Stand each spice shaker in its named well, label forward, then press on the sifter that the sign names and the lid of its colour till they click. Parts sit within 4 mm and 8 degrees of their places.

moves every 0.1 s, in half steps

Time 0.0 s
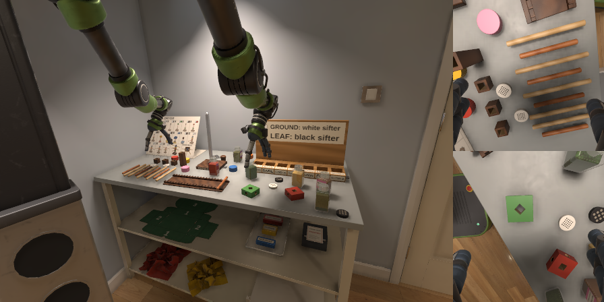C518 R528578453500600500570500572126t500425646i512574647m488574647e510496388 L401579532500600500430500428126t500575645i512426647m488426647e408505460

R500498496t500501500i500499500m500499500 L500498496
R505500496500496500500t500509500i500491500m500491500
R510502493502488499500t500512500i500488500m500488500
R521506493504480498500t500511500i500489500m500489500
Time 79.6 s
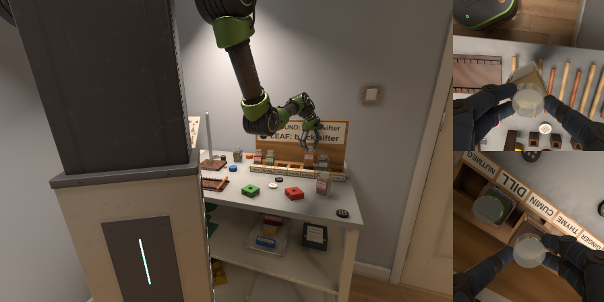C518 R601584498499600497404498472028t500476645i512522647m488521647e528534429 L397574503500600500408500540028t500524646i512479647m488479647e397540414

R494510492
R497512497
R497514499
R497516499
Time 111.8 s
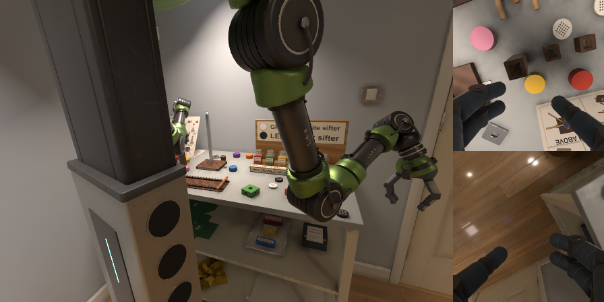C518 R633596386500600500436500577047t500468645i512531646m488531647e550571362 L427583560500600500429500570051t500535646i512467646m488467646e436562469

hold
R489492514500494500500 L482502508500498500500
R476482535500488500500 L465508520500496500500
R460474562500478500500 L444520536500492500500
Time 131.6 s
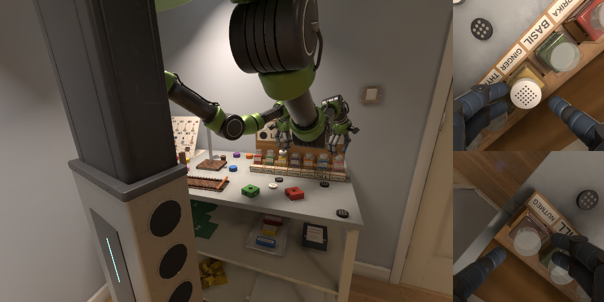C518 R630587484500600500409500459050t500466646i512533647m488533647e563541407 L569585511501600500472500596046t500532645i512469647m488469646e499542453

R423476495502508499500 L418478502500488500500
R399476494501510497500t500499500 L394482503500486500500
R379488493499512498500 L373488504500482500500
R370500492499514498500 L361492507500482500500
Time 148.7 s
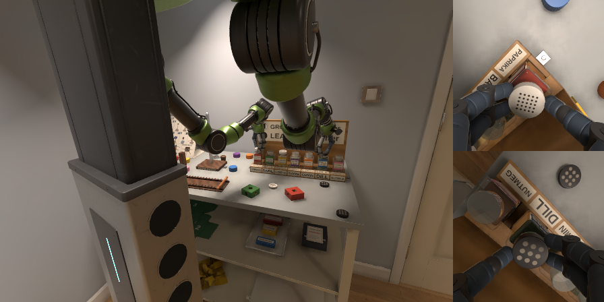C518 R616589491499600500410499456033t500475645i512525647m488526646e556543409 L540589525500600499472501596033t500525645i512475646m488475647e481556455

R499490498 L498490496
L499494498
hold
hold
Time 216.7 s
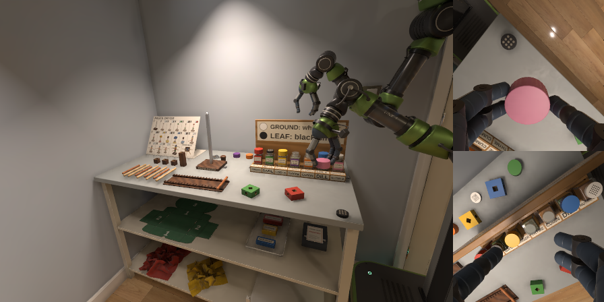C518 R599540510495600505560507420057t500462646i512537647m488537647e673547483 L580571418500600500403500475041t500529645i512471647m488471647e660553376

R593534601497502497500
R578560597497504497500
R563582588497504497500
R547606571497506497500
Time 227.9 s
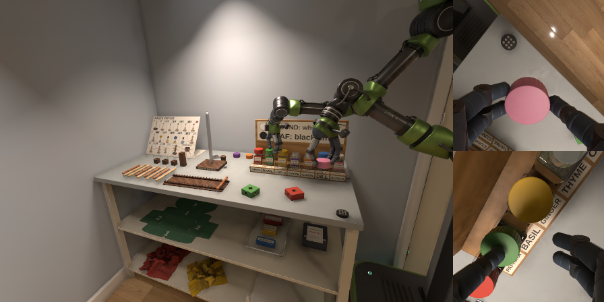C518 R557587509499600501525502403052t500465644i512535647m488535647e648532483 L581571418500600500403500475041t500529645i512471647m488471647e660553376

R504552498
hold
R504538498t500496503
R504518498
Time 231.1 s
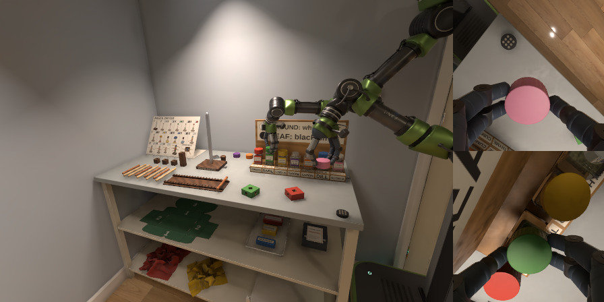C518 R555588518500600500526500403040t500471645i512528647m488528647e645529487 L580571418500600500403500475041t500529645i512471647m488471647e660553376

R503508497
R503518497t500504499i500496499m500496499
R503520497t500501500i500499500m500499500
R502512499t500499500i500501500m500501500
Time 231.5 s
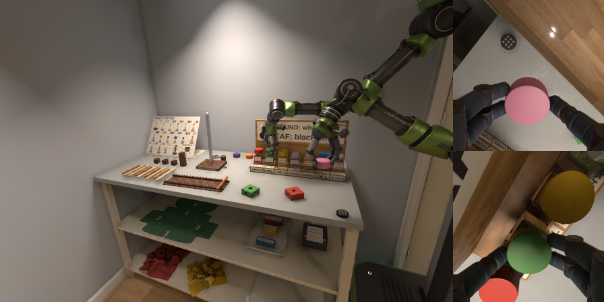C518 R555591518500600500526500403041t500470646i512529647m488528647e645529487 L580571418500600500403500475041t500529645i512471647m488471647e660553376

Rt500498500i500502500m500502500
R503496501t500497500i500504500m500504500 L505498502
R503476501t500496500i500504500m500505500 L515494515500506500500
R505454498 L527490532500514500500
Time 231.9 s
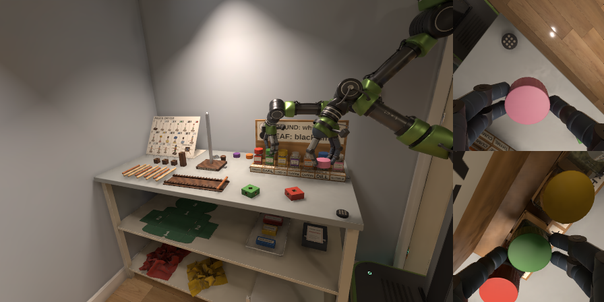C518 R555590518500600500526500403048t500467645i512533647m488532647e645529487 L581571419500600500403500477041t500529645i512471647m488471647e660553376

R513440490501502502500 L540492550500526500500
R524438481503504503500 L548494560500534500500
R536434469508506503500 L554498568500540500500
R548422461511508504500 L558500571500544500500
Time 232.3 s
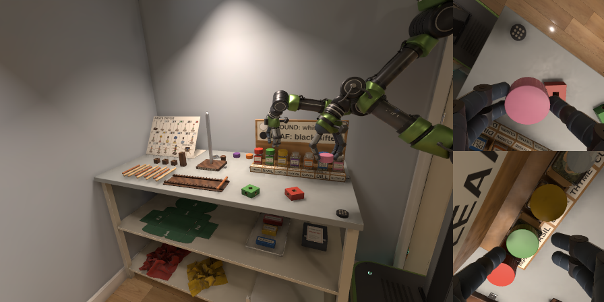C518 R559579515498600502523503403051t500466645i512533647m488534647e648532485 L589570429500600499400500496041t500529645i512471647m488471647e660553375

R559412456511510506500 L558502573502546499500
R568404457512512508500 L558504573502548499500
R577402461510512509500 L558506573502548499500
R585402469510514509500 L557506573502548499500
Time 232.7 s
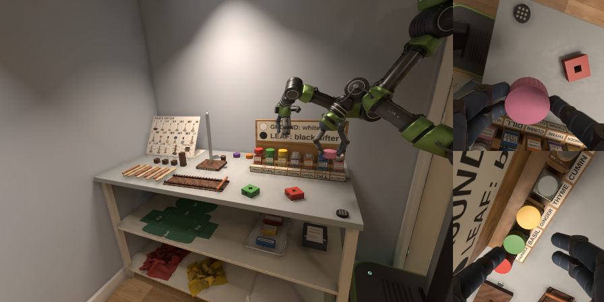C518 R569563508494599509517510402051t500466645i512533647m488534647e656538480 L598571441500600500403500523041t500529645i512471647m488471647e660553374

R591404484509514509500 L557506573502546499500
R597408496508514512500 L557504573502546499500
R602418514506514513500 L558506573502546499500
R608426526506514515500 L558506573502548499500
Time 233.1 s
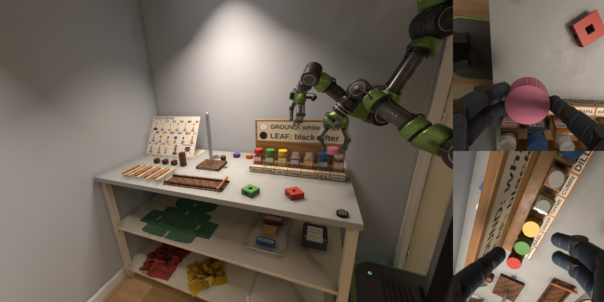C518 R585549508487598514508515402051t500466645i512533647m488534647e665543478 L607572453500600500412500548041t500529645i512471647m488471647e658553375

R610438541505516515500 L558506573502548499500
R610446552503516516500 L558506573500548500500
R611454562500516515500 L558506573500546500500
R608460566500516515500 L557508573502546499500
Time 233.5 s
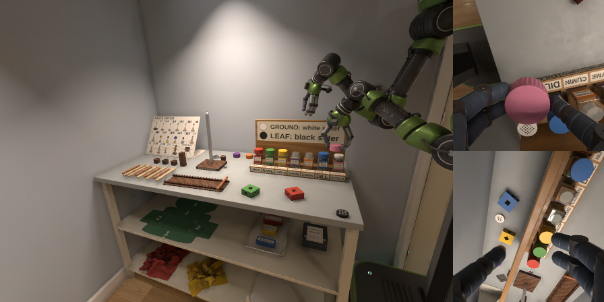C518 R603540516479596517498517401051t500466645i512533647m488534647e675548480 L617573466500600500428500570041t500529645i512471647m488471647e656553379

R601464565500516515500 L557508573502546499500
R590470561499516513500 L556510572502546499500
R576474554499514512500 L556512572502544499500
R563480544500512509500 L553516566502540499500
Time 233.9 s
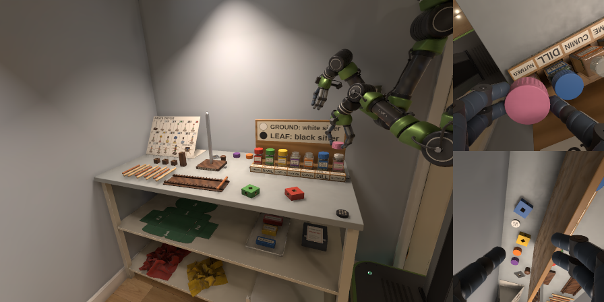C518 R617535527473594518488516402051t500466645i512533647m488534647e684550483 L626575478500600500449500586041t500529645i512471647m488471647e654553385

R548484534499508507500 L542520551502530499500
R535488524500506504500 L527522532502520499500
R521492513 L515520515
R511496504501502502500 L507518506
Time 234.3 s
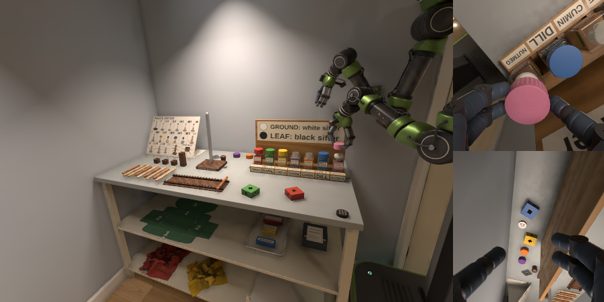C518 R623533531471594519484515402051t500466645i512533647m488534647e687551484 L630579484500600500459500591041t500529645i512471647m488471647e654553388

R504498498 L504510500500502500500
L502506499
hold
hold
hold
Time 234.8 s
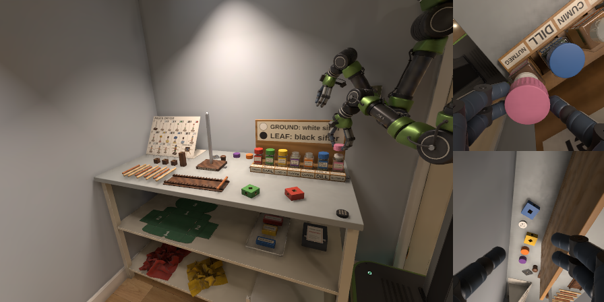C518 R623533531470594519484515402051t500466645i512533647m488534647e687551484 L630580484500600500460500592041t500529645i512471647m488471647e654553388

L501498497
hold
L500498496
L499498494
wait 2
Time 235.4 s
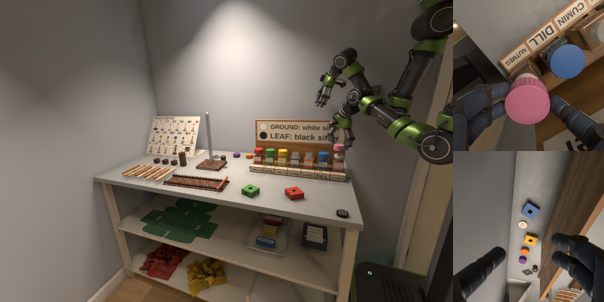C518 R623533531470594519484515402051t500466645i512533647m488534647e687551484 L630580484500600500460500592041t500529645i512471647m488471647e654553388

hold
L504514498
L506526499501500497500
L506534499
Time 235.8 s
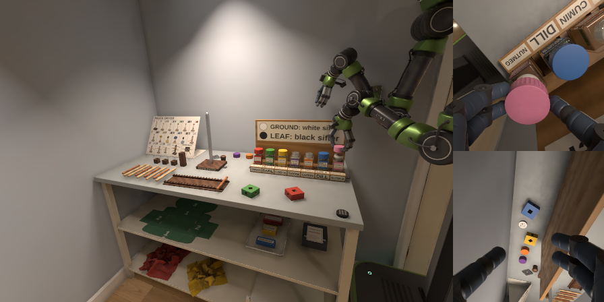C518 R623533531470594519484515402051t500466645i512533647m488534647e687551484 L630582484501600500460500592041t500529645i512471647m488471647e654553387

L504530500
L502530499
L502528499
L501522497
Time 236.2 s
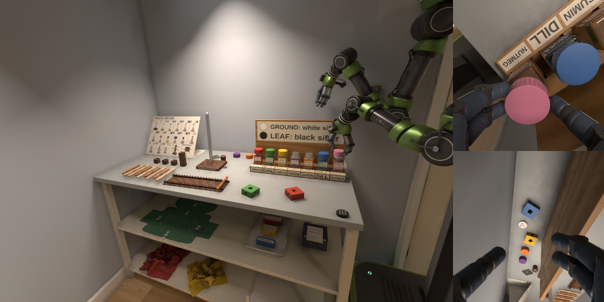C518 R623533531470594519484515402051t500466645i512533647m488534647e687551484 L631588484502600500460500592041t500529645i512471647m488471647e655553386

hold
hold
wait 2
L502508499
L502516499t500496500i500503500m500504499
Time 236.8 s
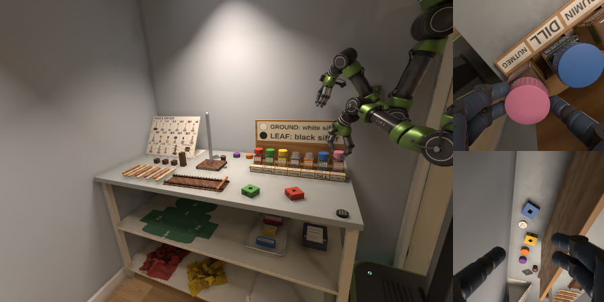C518 R623533531470594519484515402051t500466645i512533647m488534647e687551484 L631589484502600501460500592041t500529645i512471647m488471647e655553385

L502518499t500499500i500501500m500501500
L502512499t500501500i500499500m500499500
Lt500502500i500498500m500498500
L501496497t500503500i500496500m500496500
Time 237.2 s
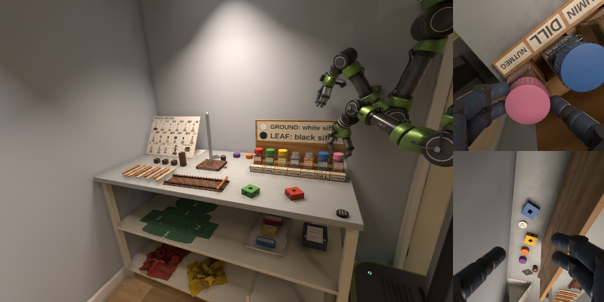C518 R623533531470594519484515402051t500466645i512533647m488534647e687551484 L631591484502600501460500592044t500531646i512470647m488470647e655553385

L503474497t500504500i500495500m500495500
L505452491499500503500t500504500
L516454467t500503500
L527474442499500503500
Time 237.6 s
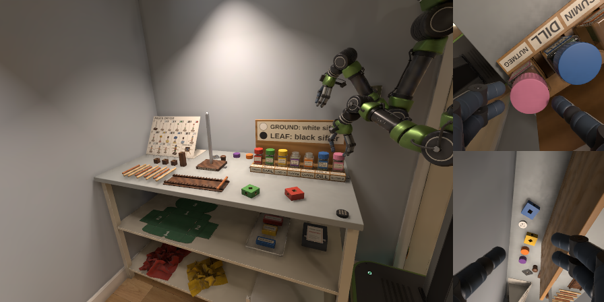C518 R623533531470594519484515402051t500466645i512533647m488534647e687551484 L632586483501600500460500592052t500535646i512466647m488466647e655553385

L527500442499500503500
L517512464
L507522486
L501530497
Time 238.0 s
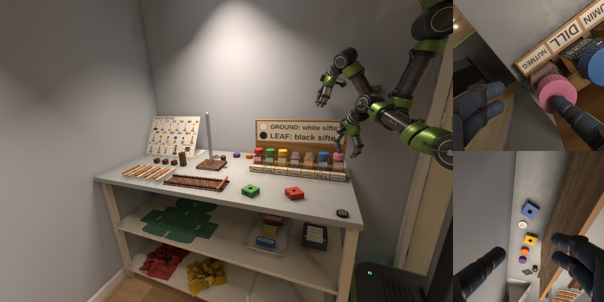C518 R623533530470594519484515402051t500466645i512533647m488534647e687551484 L635587476500600500460500592053t500535645i512466647m488466647e656553377

L500536500t500501500
L501542497
L502540495
L503536492t500506503
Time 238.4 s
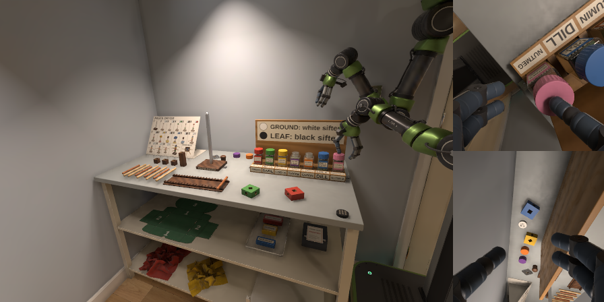C518 R623533530470594519484515402051t500466645i512533647m488534647e687551484 L634588477498600504460495591049t500532643i512466647m488466647e657553376

L503522492t500507503
L503506492t500507504
L502492495t500508504
L499480503
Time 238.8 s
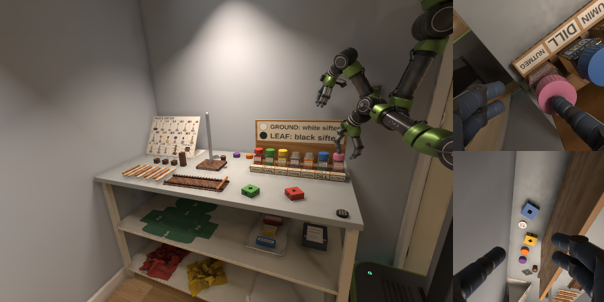C518 R623533530470594519484515402051t500466645i512533647m488534647e687551484 L635587476498600503460497592052t500535646i512466647m488466647e657553376

L486482532t500506502
L475488557t500502500
L477500556t500497499
L489512533t500496498
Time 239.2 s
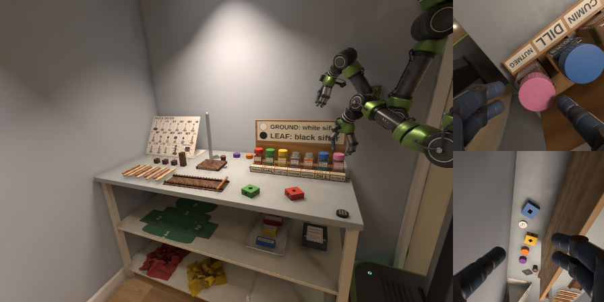C518 R623533531470594519484515402051t500466645i512533647m488534647e687551484 L632585482500600500460500592057t500540647i512466647m488466647e655553385

L496526511
L500536500t500496499i500505500m500504500
L500532496t500495500m500505500
Lt500495500i500505500m500505500
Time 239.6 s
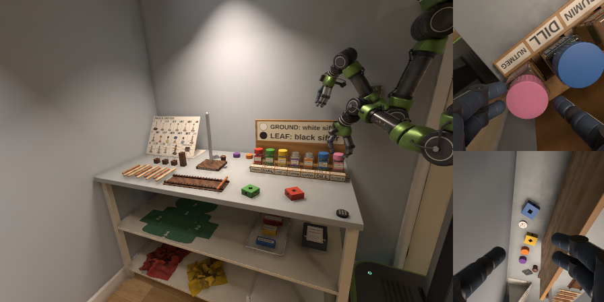C518 R623533531470594519484515402051t500466645i512533647m488534647e687551484 L631590484500600500460500592051t500535645i512467647m488467647e655553385

L501508497t500495500i500506500m500506500
Lt500495500i500506500m500506500
L502500499t500495500i500506500m500506500
Lt500497499i500502499m500502499
Lt500494498i500504498m500504498
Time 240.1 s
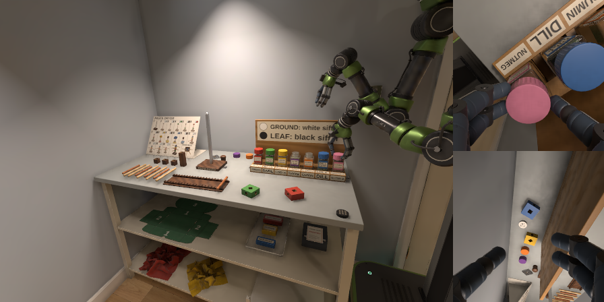C518 R623533531470594519484515402051t500466645i512533647m488534647e687551484 L631591484500600500460500592041t500530645i512472647m488472647e655553385

hold
Li500505499m500506499
L502496499
L502486499
L502476499
L502476499
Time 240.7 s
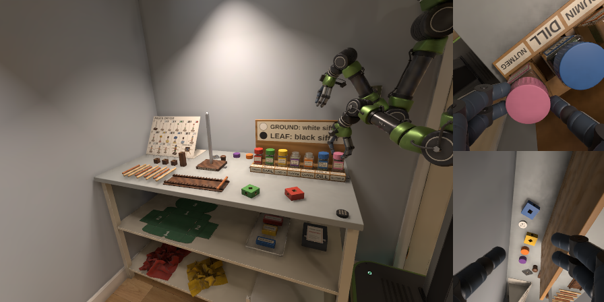C518 R623533531470594519484515402051t500466645i512533647m488534647e687551484 L631590484500600500460500592041t500530645i512472647m488472647e655553385

hold
L501492497
L501496497
hold
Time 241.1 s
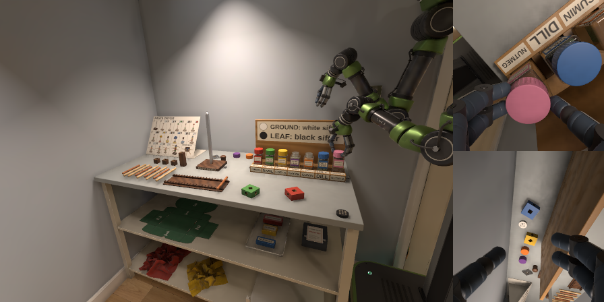C518 R623533531470594519484515402051t500466645i512533647m488534647e687551484 L631588484500600500460500592041t500530645i512472647m488472647e655553386

hold
L501510497
L501522497t500496499i500504499m500504499
L501522497t500499500i500501500m500501500
L499514498t500501500i500499500m500499500
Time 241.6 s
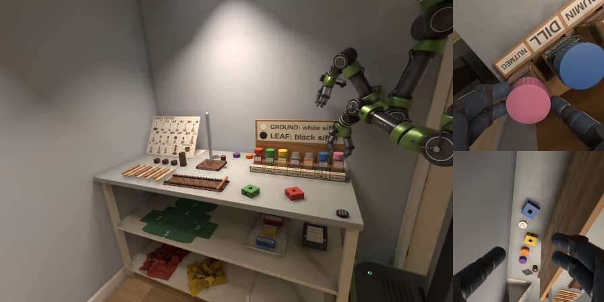C518 R623533531470594519484515402051t500466645i512533647m488534647e687551484 L631591484500600500460500592041t500531645i512472647m488472647e655553385

Lt500502500i500498500m500498500
L502496499t500503500i500496500m500496500
L502476499t500504500i500495500m500495500
R497500497 L501456497502500499500t500504500i500495500m500495500
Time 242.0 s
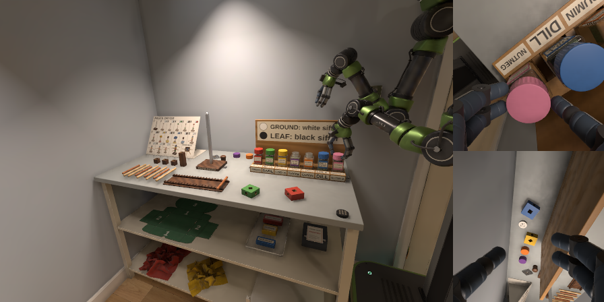C518 R623533531470594519484515402051t500466645i512533647m488534647e687551484 L631591484500600500460500592048t500534645i512469647m488468647e655553385

R478498490503500497500 L491450489507498501500t500502500i500496500
R454498481505500491500 L481458478515496504500t500503500i500496500m500496500
R423496470509500485500 L470472467525492507500
R400496461511500480500 L462478460530488509500
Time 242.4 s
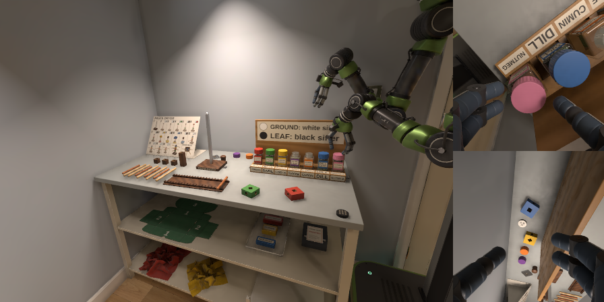C518 R617533529474594521484518403051t500466645i512533647m488534647e682549484 L628583482498600507458493591056t500537645i512464647m488464647e656553381

R380494457512500477500 L444478442523480507500
R368494460511502475500 L422472423514472507500
R363496473509502476500 L406468411506464504500
R366498489505504476500 L397468406504460505500
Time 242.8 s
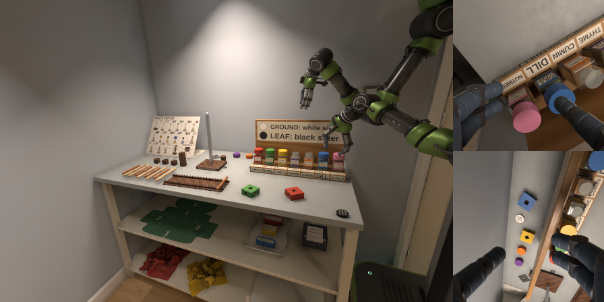C518 R596533523488595527487526404051t500466645i512533647m488534647e664542482 L617579471493598517447482583057t500538645i512464647m488463647e659553370

R387504513500504480500 L397468406505460507500
R411510537495504485500 L398470403506460508500
R437522570489504490500 L398470403509460511500
R453536597483504492500 L400472402509458511500
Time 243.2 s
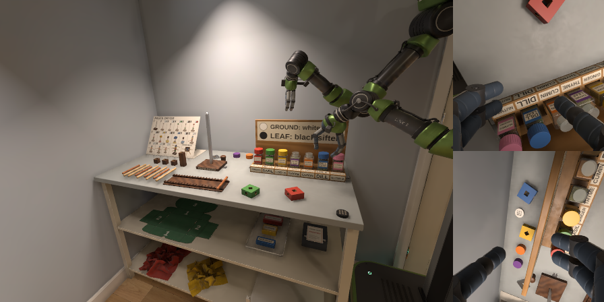C518 R579534527499597526487526404051t500466645i512533647m488534647e649532485 L599574455486597519430477567057t500538645i512464647m488463647e665552365

R470554614481502496500 L399470405510458513500
R482572617479502498500 L397470406508458512500
R491590609480502500500 L395470406504460509500
R497604597481502502500 L395470406501460506500
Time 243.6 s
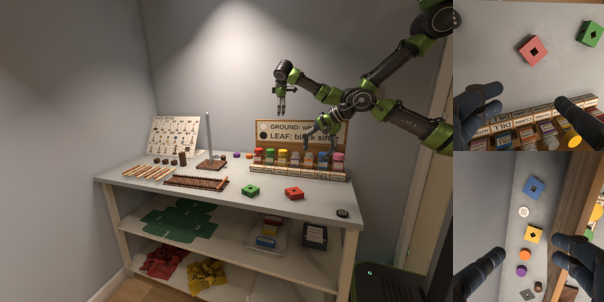C518 R574545545503599515486515402051t500466645i512533647m488534647e646528496 L581569440476595519418469548057t500538645i512464647m488463647e670551366

R499620577483500505500 L395470406500460504500
R503630560484500507500 L395470406502458504500
R503638542486500508500 L396472404502458504500
R505640531488500508500 L396470404501458502500
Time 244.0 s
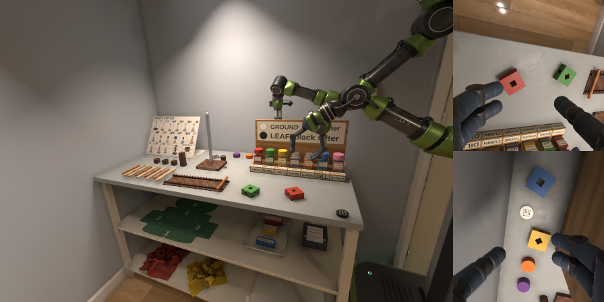C518 R574566557501600505486505401051t500466645i512533647m488534647e649528502 L564565424470594514409467527057t500538645i512464647m488463647e666553373

R507642521491500509500 L394470405500460500500
R508640514491500509500 L392470405500460496500
R511632510493500510500 L392470405500460489500
R511620506493498510500 L392470405499460483500
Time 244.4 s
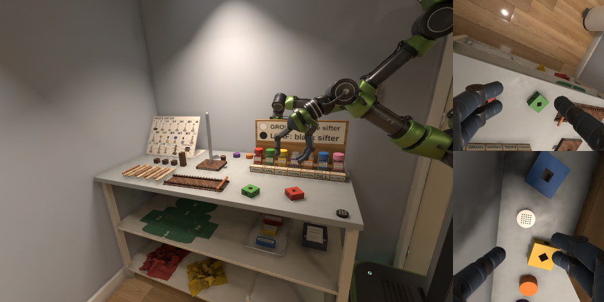C518 R574589560497600499485499401051t500466645i512533647m488534647e651530504 L546560408470595508405470506057t500538645i512464647m488463647e652553380

R512602503495498509500 L399472411498462475500
R512584501 L407476419497466469500
R509562500498500505500 L417482427497474469500
R506544499498500505500 L428488436497482473500
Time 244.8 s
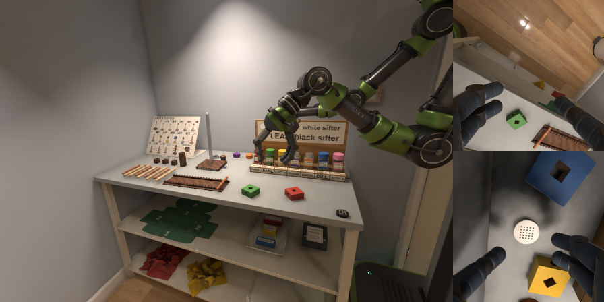C518 R576605560493600497486496401051t500466645i512533647m488534647e653530505 L530557394485599502402485487057t500538645i512464647m488463647e629549383

R504524500 L450498452496490482500
L473508473498494490500
L491514489
L498512495499498498500
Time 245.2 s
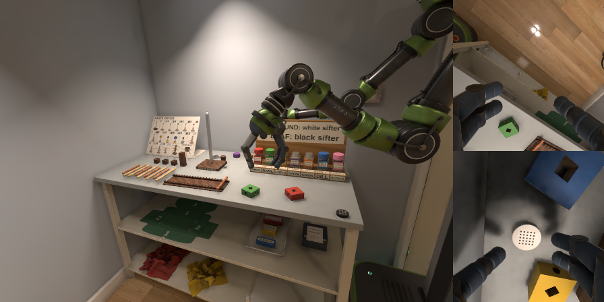C518 R576608560491600496486495401051t500466645i512533647m488534647e653530505 L523557388494600501402494482057t500538645i512464647m488463647e619546383

L501508497
hold
R502498499
hold
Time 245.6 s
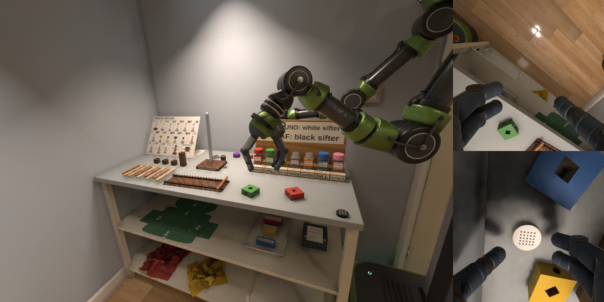C518 R576608560491600496486495401051t500466645i512533647m488534647e653530505 L523559388494600500402494481057t500538645i512464647m488463647e619546383

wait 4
L503498501
L503498503
hold
hold
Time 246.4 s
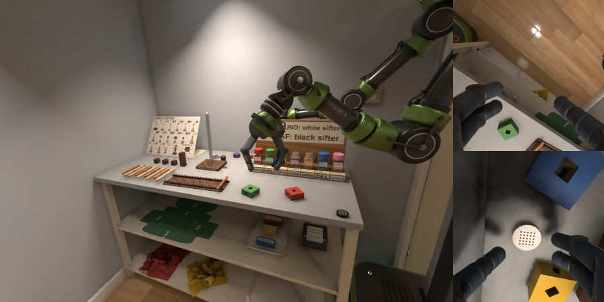C518 R576608560491600496486495401051t500466645i512533647m488534647e653530505 L523559388494600500402494481057t500538645i512464647m488463647e619546383

hold
hold
R504516500500492500500
R505532502500486500500
R505544502
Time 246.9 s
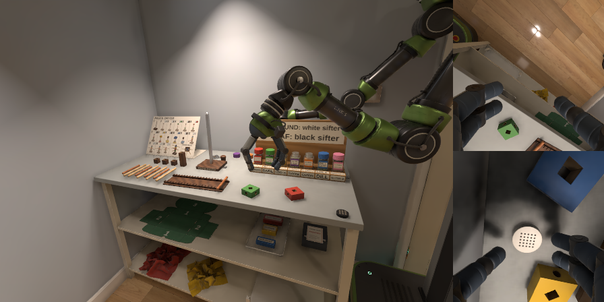C518 R576611560492600496490495401051t500466645i512533647m488534647e653530506 L523559388494600500402494481057t500538645i512464647m488463647e619546383

R503542501t500504500i500495500m500495500
R502530499t500505500
R504518498t500505500i500495500m500494500
R504506498t500505500i500494500m500494500
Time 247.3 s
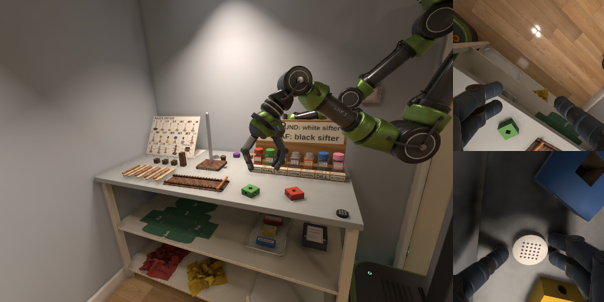C518 R576616561492600496492495400043t500469645i512529647m488529647e651528507 L523559388494600500402494482057t500538645i512464647m488463647e619546383

Rt500505500i500494500m500494500
Ri500494500m500494500
Rt500505500i500494500m500494500
Rt500502500i500494500m500494500
